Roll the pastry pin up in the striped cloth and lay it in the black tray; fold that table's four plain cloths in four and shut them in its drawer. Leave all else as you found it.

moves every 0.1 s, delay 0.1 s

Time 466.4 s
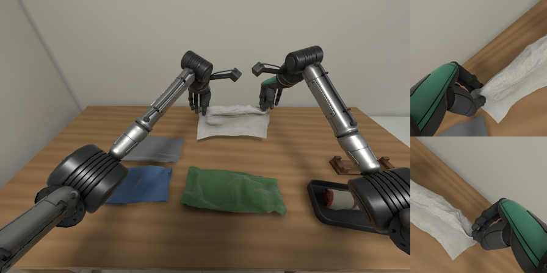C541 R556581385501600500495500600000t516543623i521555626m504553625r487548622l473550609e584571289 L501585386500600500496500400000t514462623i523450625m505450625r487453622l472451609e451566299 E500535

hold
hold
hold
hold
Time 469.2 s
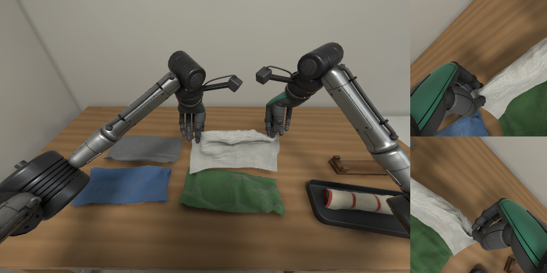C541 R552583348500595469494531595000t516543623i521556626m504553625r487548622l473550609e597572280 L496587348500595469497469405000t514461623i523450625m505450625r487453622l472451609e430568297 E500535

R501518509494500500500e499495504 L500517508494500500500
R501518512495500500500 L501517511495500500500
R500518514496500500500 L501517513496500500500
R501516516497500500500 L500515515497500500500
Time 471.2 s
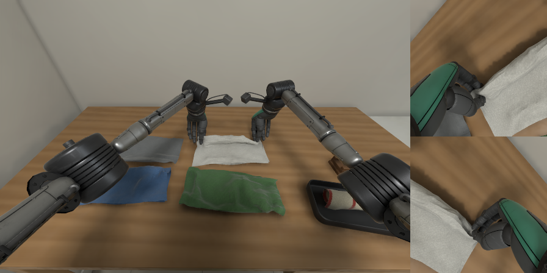C541 R554614378500592461494538592000t516543623i521556626m504553625r487548622l473550609e578567293 L499613377499592462497462408000t514461623i523450625m505450625r487453622l472451609e452560301 E500535

R500502503501500500500 L500501503501500500500
hold
hold
hold
R500500500501500500500 L500500500501500500500t503481493
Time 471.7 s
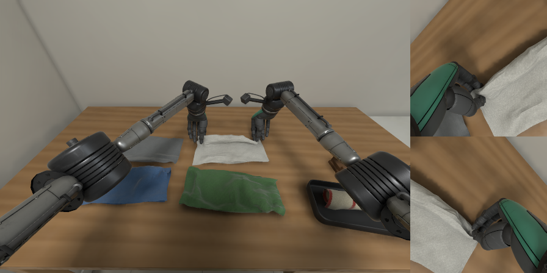C541 R554614379500593462494538592000t516543623i521556626m504553625r487548622l473550609e578567294 L499614377499593462497462407000t514461623i523450625m505450625r487453622l472451609e452560301 E500535

R499500500502500500500t501509496i500492497m500499499r500505501l499504500 L500500500502500499500t502488496i498505498m500501499r500495500l499495501
R499500500504500500500t500495500i500503499m500508500r500512501l500509500 L500500500504500499500t501502500i498493500m499490500r500490500l499487501
R499500500505500500500t499484501i500511499m500514500r500516501l500514500 L499501500505500500500t501511501i499485500m500487500r499478502l500481501
R500499500505500500500t499482502i500512499m500514500r501510499l500512500 L499501500505500500500t501514502i499484500m500484501r500484501l501486500
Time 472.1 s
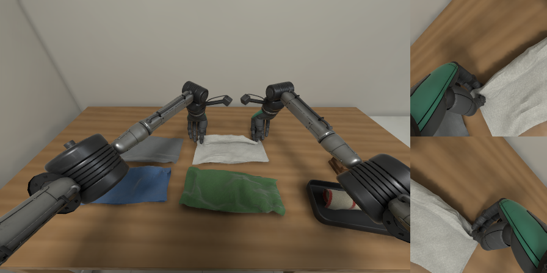C541 R554615380500594466494534594000t516542622i521557625m504557625r487556622l472557609e580569292 L499614378500594466497466406001t515461623i521446625m504444625r487446622l471443610e449562301 E500535

R500500500504500500500t499487502m500508501r500509499 L500500500504500500500i500489500m500490500r500490499l501492499
R500500500504501500500t500495501i500503501l500506500 L500500500503500500500i500496500m500496500l501496499
L500501500503500500500t500501500
R500500500501500500500r500501500 Ll500499500
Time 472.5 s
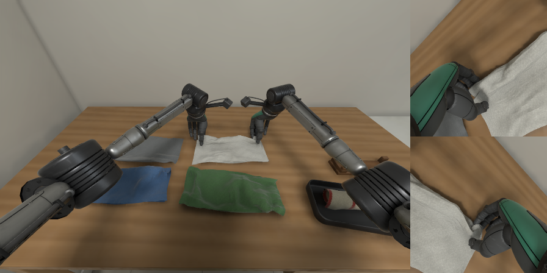C541 R554615380500596472495528596027t515526625i521568625m504568626r487568621l472568609e582571290 L499614378500596472497472404026t515474625i521432625m504432625r487432622l472431609e446564300 E500535

hold
hold
hold
R500500501501500500500 L500499501501500500500
R500500502502500500500 L500499503502500500500
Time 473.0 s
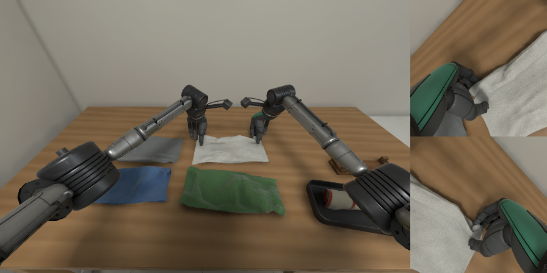C541 R554615380500596473494527596027t515526625i521567626m504568626r487568621l472569609e582571290 L499614379500596473497473404026t515474624i521432625m504433625r487432622l472430609e446565300 E500535

R501500503504500500500 L500500504503500500500
R501500504505500500500 L501500506504500500500
R501500505505500500500 L501500508506500500500
R500500507506500500500 L501500509507500500500
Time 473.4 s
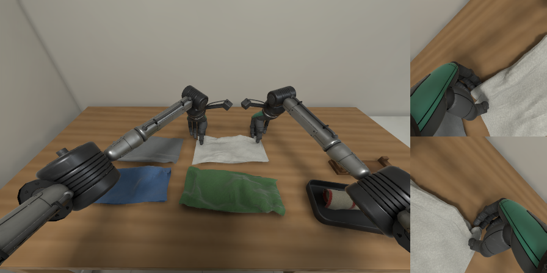C541 R554615382500598479494521598027t515526625i521567626m504568626r487568621l472569609e583572289 L499615381500598479497479402026t515474624i521432625m504433625r487432622l472430609e446565300 E500535

R500500508507500500500 L500500510507500500500
R501500508508500500500 L500500511507500500500
R502499508508500500500 L500499511508501500500
R502498507508499500500 L500497510508501500500
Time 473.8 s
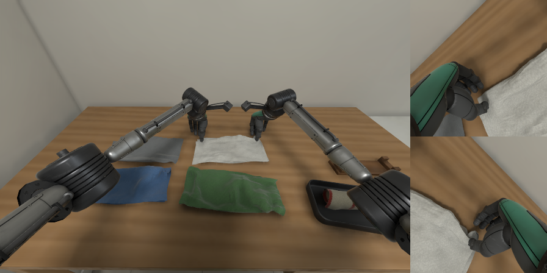C541 R555615386500599489494511599027t515526625i521567626m504568626r487568621l472569609e584574287 L499615386500599489497489401026t515474624i521432625m504433625r487432622l472430609e445566299 E500535

R503495506508500500500 L499494509508500500500
R504491505508500500500 L498492507508499500500
R504488502507500500500 L496489504507500500500
R505487499506500500500 L495487500506500500500e484499500
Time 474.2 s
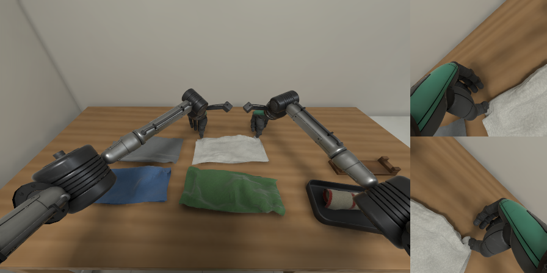C541 R556612389500600500494500600027t515526625i521567626m504568626r487568621l472569609e587575285 L498611390500600500497500400026t515474624i521432625m504433625r487432622l472430609e442566299 E500535

R504485495504500500500 L495485496504500500500
R505484492 L494485493
R505484490 L494485490
R505485488500500500500 L493485488
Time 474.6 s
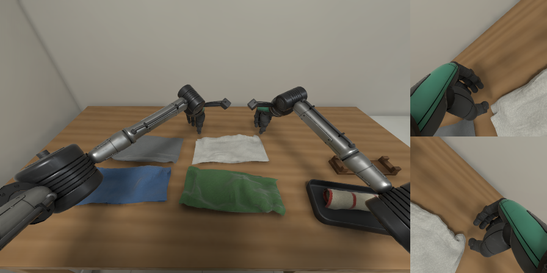C541 R558605386500600504494496600027t515526625i521567626m504568626r487568621l472569609e591575282 L496605387500600504497504400026t515474624i521432625m504433625r487432622l472430609e436566299 E500535

R504485487 L493485487
R505485487 L493485487500500500500
R504485488 L494486487
R505485488500500500500 L494486487500500500500
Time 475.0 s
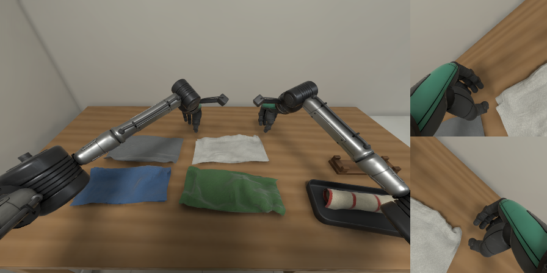C541 R560599381500600504494496600027t515526625i521567626m504568626r487568621l472569609e596574279 L493599382500600505497505400026t515474624i521432625m504433625r487432622l472430609e430566298 E500535

R504485488 L494486487
R505485487 L494485487
R504486488 L494486488500500500500
R504487489501500500500 L494487489
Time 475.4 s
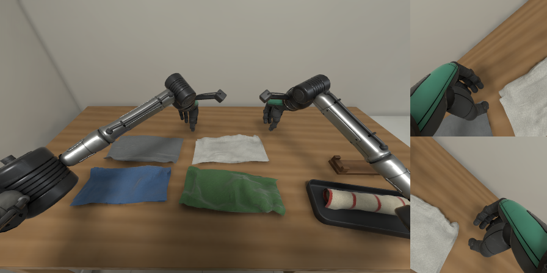C541 R562593376500600505494495600027t515526625i521567626m504568626r487568621l472569609e600573277 L490593377500600505497505400026t515474624i521432625m504433625r487432622l472430609e425565297 E500535

R503488491 L495489490
R503490492 L496490492
R502493494 L497493494
R502495496 L498495496
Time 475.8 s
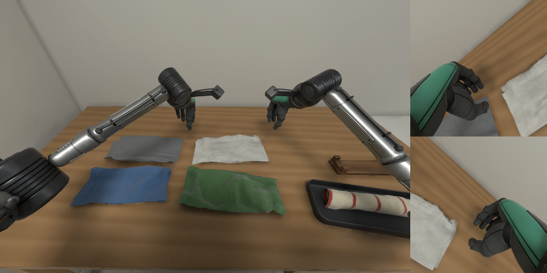C541 R563589372500600506494494600027t515526625i521567626m504568626r487568621l472569609e602572275 L488589373500600505497505400026t515474624i521432625m504433625r487432622l472430609e422565296 E500535

L499498498500500500500
R500499499
hold
hold
E498501
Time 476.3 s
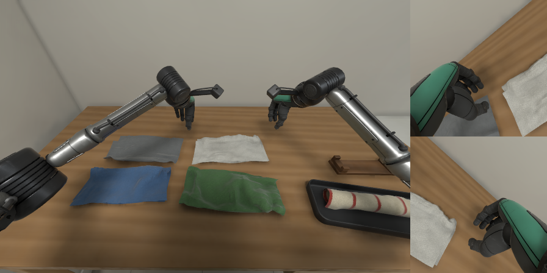C541 R563589372500600506494494600027t515526625i521567626m504568626r487568621l472569609e603572275 L488588373500600505497505400026t515474624i521432625m504433625r487432622l472430609e421565296 E500535

E483506
E455516
E420528
E388539
E367546
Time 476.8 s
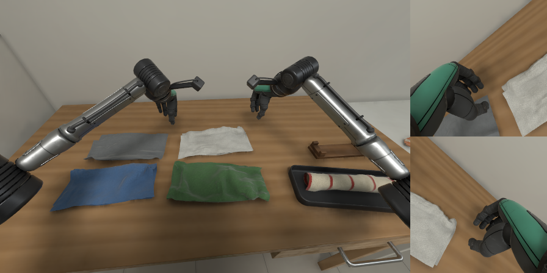C545 R534587382499600506474494596027t515526625i521567626m504568626r487568621l472569609e592571295 L460587368499600505517505402026t515474624i521432625m504433625r487432622l472430609e410564279 E488540

E361548
E370545
E395537
E430525
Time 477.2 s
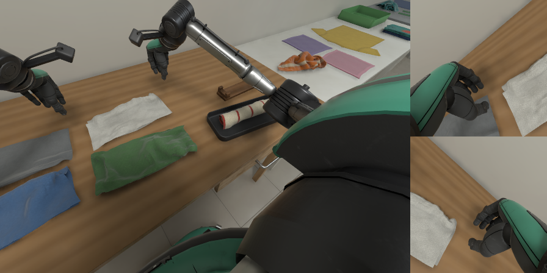C555 R449585379496600504427494568027t515526625i521567626m504568626r487568621l472569609e544568336 L394585328497600504567505426026t515474624i521432625m504433625r487432622l472430609e399561226 E456551

hold
hold
hold
hold
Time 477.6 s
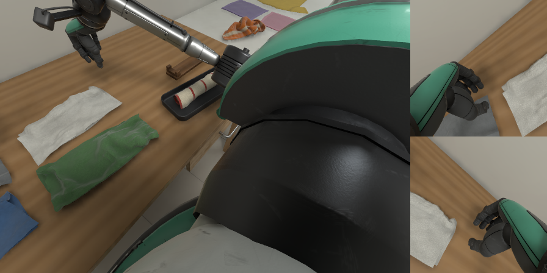C558 R423584368496600504416494554027t515526625i521567626m504568626r487568621l472569609e525567343 L378584308496600503579505439026t515474624i521432625m504433625r487432622l472430609e402560209 E446554

hold
hold
R500499497499498500500l500501500 L500499495
R501499493499495501500t500496500i500505500m500504500r500505500l500505500 L500499489
R501500488500492502500 L499498483
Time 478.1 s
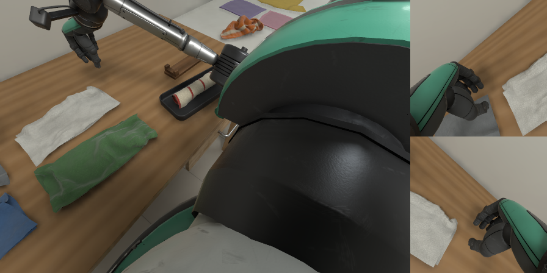C558 R423584366495600503414494551029t515525625i521568626m504569626r487569622l472571610e525568343 L378584305496600503579505439026t515474624i521432625m504433625r487432622l472430609e402560206 E446554

R501500484500490502500 L499498478
R500499480500487502500r500501500 L498498472e496499472
R501499476500484502500 L497498467500500500500
R501500474499483503500 L497497463
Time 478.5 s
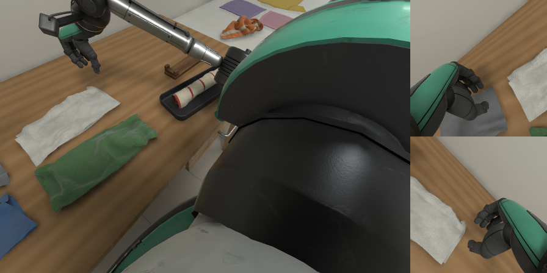C558 R423584358492600502406491534035t515522625i521572626m504572626r487573622l472574609e529569343 L377583295495600504579506439026t515474624i521432625m504433625r487432622l472430609e400561195 E446554

R501500472499482503500 L498498460500500500500
R501500471499481503500 L497497459
R501500471499480503500 L497497459500499500500
R501500471499481503500 L497497460
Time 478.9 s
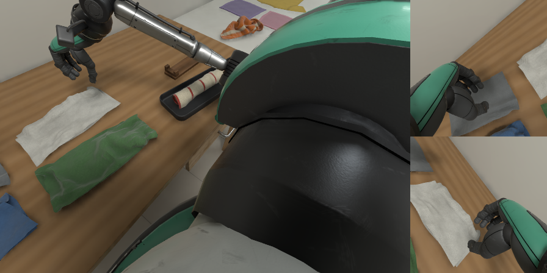C558 R423584346487599498401487508035t515522625i521572626m504572626r487573622l472574609e532570342 L376582278495600504580507440026t515474624i521432625m504433625r487432622l472430609e400560178 E446554

R500499472499481503500 L497497460500500500500
R500500472499481503500 L497497459500500500500
R501500472499481503500 L497498459
R501500471499481503500 L497498459500500500500
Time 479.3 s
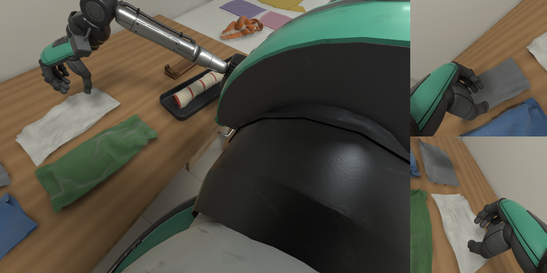C558 R423584334484598493403483480035t515522625i521572626m504572626r487573622l472574609e532572341 L374581261494600505580508440026t515474624i521432625m504433625r487432622l472430609e404555161 E446554

R500500471499481503500 L497497459
R500500471499481503500 L497497459500499500500
R501500472499481503500 L497497460
R501500474499482503500 L497497462
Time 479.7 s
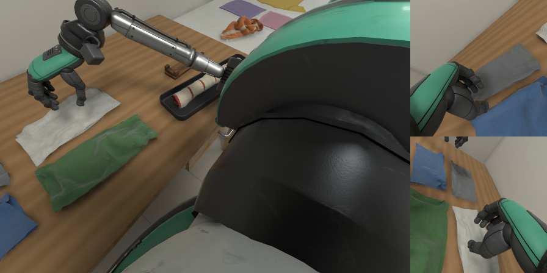C558 R423584322482598488413478455035t515522625i521572626m504572626r487573622l472574609e529574340 L373580244493600505580508441026t515474624i521432625m504433625r487432622l472430609e412544143 E446554

R500500476500483503500 L497498465501500500500
R500500479500486502500 L497498470
R500500483499488502500 L498498475
R500500487499491501500 L499498481
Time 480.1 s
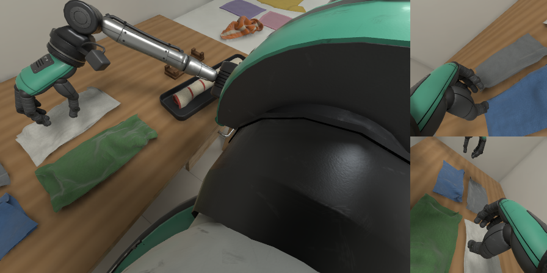C558 R423584313481597483426475438035t515522625i521572626m504572626r487573622l472574609e525575338 L371579231493600506580509440026t515474624i521432625m504433625r487432622l472430609e422528133 E446554

R500500491500494501500 L499499486e512489493
R500500495500497501500 Le506497496
hold
R500499500 L500499500
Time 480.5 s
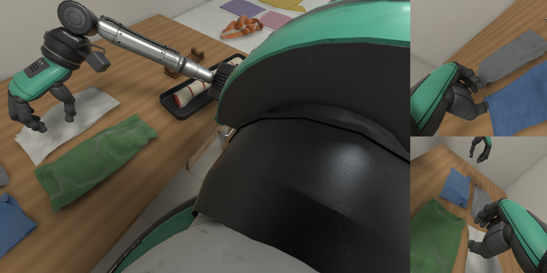C558 R423584310481597482430474433035t515522625i521572626m504572626r487573622l472574609e524576338 L371579227493600506580509440026t515474624i521432625m504433625r487432622l472430609e426525131 E446554

hold
hold
B500500497
B500500490
B499501482
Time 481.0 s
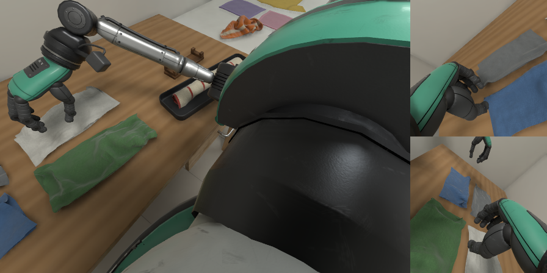C558 R423584310481597482430474433035t515522625i521572626m504572626r487573622l472574609e524576338 L371579227493600506580509440026t515474624i521432625m504433625r487432622l472430609e425525131 E446554

B499501475
B498501468
B498501461
B498502454
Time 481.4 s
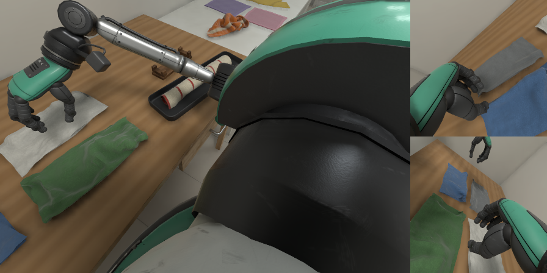C558 R423584310481597482430474434035t515522625i521572626m504572626r487573622l472574609e524576338 L371579227493600506580509440026t515474624i521432625m504433625r487432622l472430609e426525131 E446554

B498502448
B497502442
B497502437
B497503432
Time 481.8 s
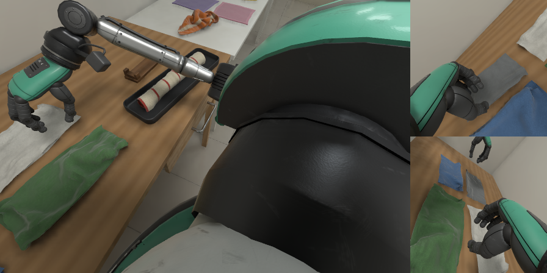C558 R423584310481597482430474434035t515522625i521572626m504572626r487573622l472574609e524576338 L371579227493600506580509440026t515474624i521432625m504433625r487432622l472430609e426525131 E446554

B497503428
B496503424
B496503420
B496503417
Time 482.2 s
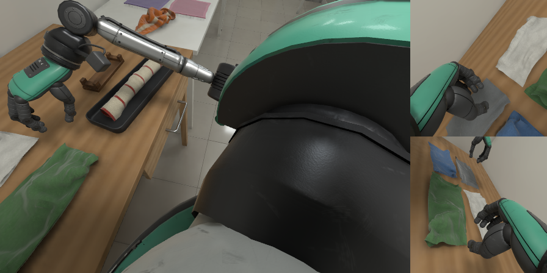C558 R423584310481597482430474434035t515522625i521572626m504572626r487573622l472574609e524576338 L371579227493600505580509440026t515474624i521432625m504433625r487432622l472430609e426525131 E446554

B497503415
B497503414
B496503413
B496503413
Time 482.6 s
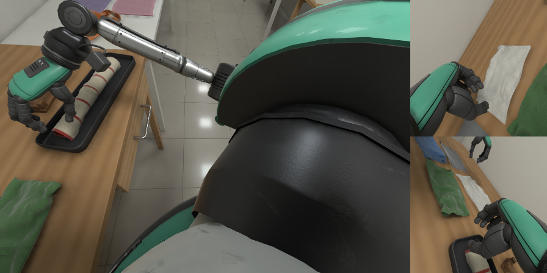C558 R423584310481597482430474434035t515522625i521572626m504572626r487573622l472574609e524576338 L371579227493600505580509440026t515474624i521432625m504433625r487432622l472430609e426525131 E446554

B496503414
B496503415
B496503416
B496503419
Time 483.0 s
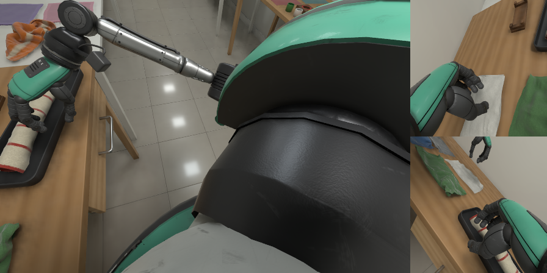C558 R423584310481597482430474434035t515522625i521572626m504572626r487573622l472574609e524576338 L371578227493600505580509440026t515474624i521432625m504433625r487432622l472430609e425525131 E446554

B497503422
B497503426
B497503429
B497502434
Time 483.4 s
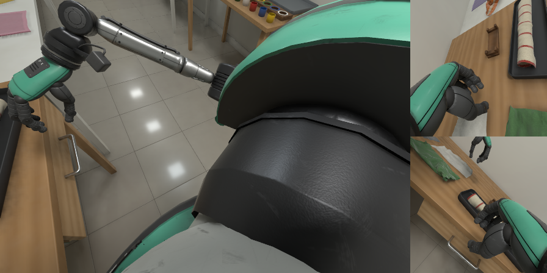C558 R423584310481597482430474434035t515522625i521572626m504572626r487573622l472574609e524576338 L371579227493600505580509440026t515474624i521432625m504433625r487432622l472430609e425525131 E446554

B497502439
B497502446
B498502452
B498501458
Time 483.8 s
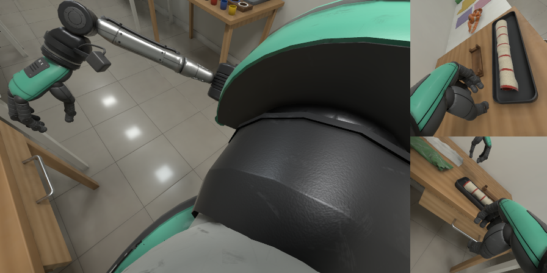C558 R423584310481597482430474434035t515522625i521572626m504572626r487573622l472574609e524576338 L371578227493600505580509440026t515474624i521432625m504433625r487432622l472430609e425525131 E446554

B498501464
B499501471
B500501479
B499500486
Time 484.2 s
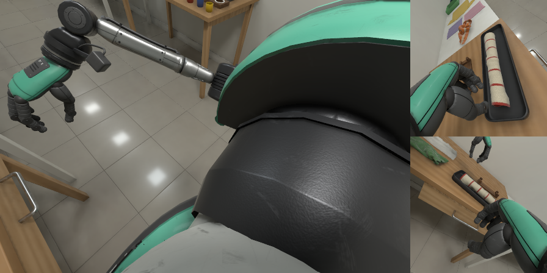C558 R423584310481597482430474434035t515522625i521572626m504572626r487573622l472574609e524576338 L371578227493600505580509440026t515474624i521432625m504433625r487432622l472430609e425525131 E446554

hold
hold
hold
hold
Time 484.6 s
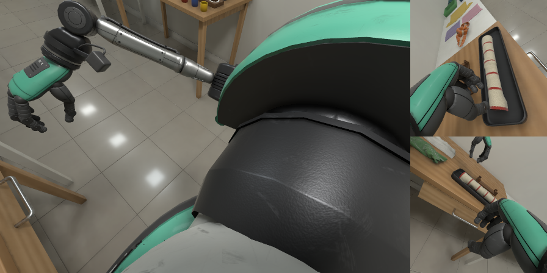C558 R423584310481597482430474434035t515522625i521572626m504572626r487573622l472574609e524576338 L371578227493600506580509440026t515474624i521432625m504433625r487432622l472430609e425525131 E446554

hold
E505499
E523498
E552495
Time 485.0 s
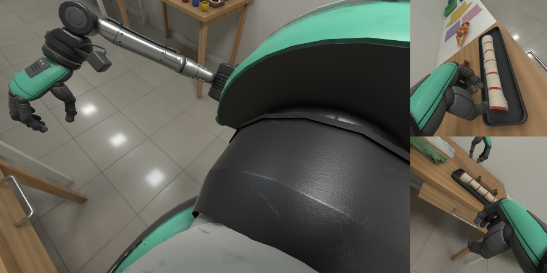C558 R425584312481597482428474435035t515522625i521572626m504572626r487573622l472574609e526576337 L371579230493600506578509439026t515474624i521432625m504433625r487432622l472430609e423525132 E447554

E586493
E616490
E638488
E648487
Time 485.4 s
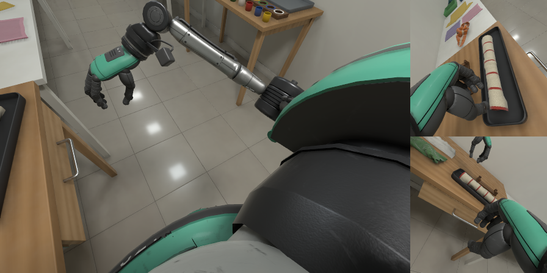C557 R463584336475597492408474470035t515522625i521572626m504572626r487573622l472574609e566576317 L380579283496600508546509412026t515474624i521432625m504433625r487432622l472430609e388525172 E471552

E646487
E631489
E605491
E570494
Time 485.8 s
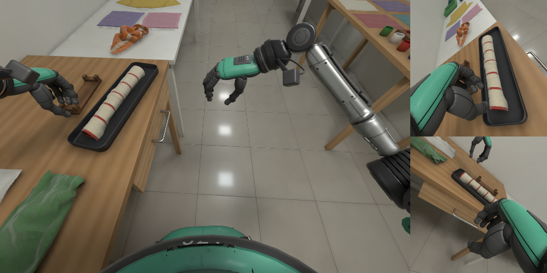C555 R524584339475597507407474525035t515522625i521572626m504572626r487573622l472574609e600577268 L426579339501600509491509401026t515474624i521432625m504433625r487432622l472430609e372525242 E504549

hold
hold
hold
hold
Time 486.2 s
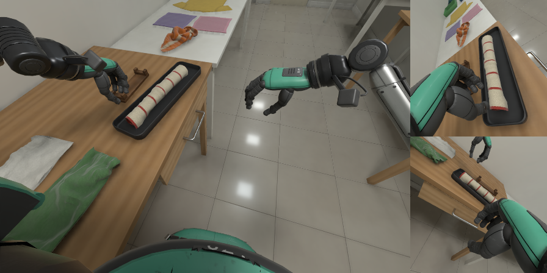C554 R537585335476597510411474536035t515522625i521572626m504572626r487573622l472574609e604577255 L440579348502600508479509403026t515474624i521432625m504433625r487432622l472430609e375526259 E511549

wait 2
R500500500
R497503502500500501500
R494507504501500502500
R490512507501499503500
R487516509501499503500
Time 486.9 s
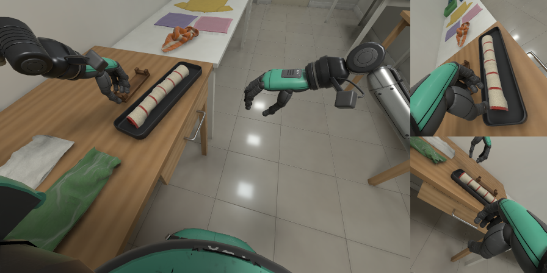C554 R536587336474596510411472536035t515522625i521572626m504572626r487573622l472574609e602578255 L440579348502600508479509403026t515474624i521432625m504433625r487432622l472430609e375526259 E511549

R483520513502499504500
R480523515502498506500
R478527516503498507500
R476529517503498507500
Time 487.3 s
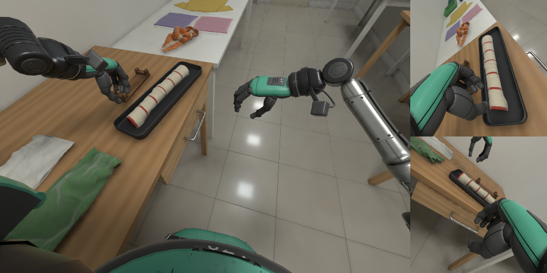C554 R528595342467594512412465533035t515522625i521572626m504572626r487573622l472574609e595583257 L440579348502600508479509403026t515474624i521432625m504433625r487432622l472430609e375526259 E511549

R475529518503498506500
R475529518503498507500
R476530517503499507500
R476531516502499507500
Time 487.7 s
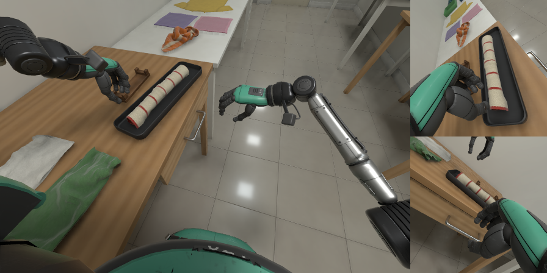C554 R517608350457589514416455529035t515522625i521572626m504572626r487573622l472574609e584588261 L440579348502600508479509403026t515474624i521432625m504433625r487432622l472430609e375526259 E511549

R476531516502499506500
R476530516502499505500
R477529513502499504500
R479527512502500504500
